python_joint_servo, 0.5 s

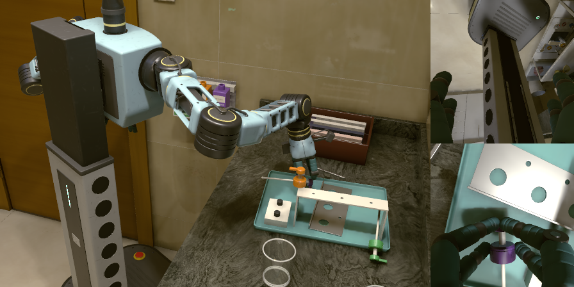R joints 97 116 -107 124 -112 78 -37, 307 -517 881, 12 -21 -97, -66 -75 8, 0, tips 19 -10 127, 19 5 126, -19 21 131, -19 -21 131. L joints -40 40 9 137 -112 105 -32, 155 228 791, -41 -39 -83, 54 -83 12, 112, tips 19 66 131, 19 -66 131, -19 -66 131, -19 66 131. Torso joints 670. Base. Camera -650 -1152 1644, 59 63 -51, 73 -68 1
right.servo_j([1.687, 2.017, -1.872, 2.173, -1.958, 1.355, -0.644])
right.gripper.move(0.000)
right.move_thumb(0.019, -0.010, 0.127)
right.move_index(0.019, 0.005, 0.126)
right.move_middle(-0.019, 0.021, 0.131)
right.move_ring(-0.019, -0.021, 0.131)
left.servo_j([-0.705, 0.693, 0.162, 2.389, -1.952, 1.840, -0.551])
left.gripper.move(0.112)
left.move_thumb(0.019, 0.066, 0.131)
left.move_index(0.019, -0.066, 0.131)
left.move_middle(-0.019, -0.066, 0.131)
left.move_ring(-0.019, 0.066, 0.131)
torso.move(0.670)
base.move(0.000, 0.000, 0.000)

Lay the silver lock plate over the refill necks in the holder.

right.servo_j([1.647, 2.191, -1.867, 2.260, -1.789, 1.018, -1.940])
right.move_index(0.019, 0.004, 0.125)
right.move_middle(-0.019, 0.002, 0.124)
right.move_ring(-0.019, -0.002, 0.124)
left.servo_j([-0.706, 0.692, 0.163, 2.389, -1.952, 1.840, -0.551])
